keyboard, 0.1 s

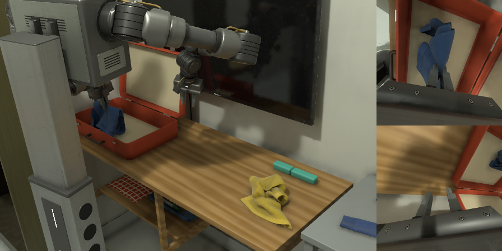R -50 721 1676, -7 94 34, -94 -17 28, 35. L -447 823 1929, 9 97 21, 71 -21 67, 7. Base. Camera 1727, -3 44 90, 100 7 0

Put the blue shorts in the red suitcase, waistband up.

L> d7 f4 w6 x3
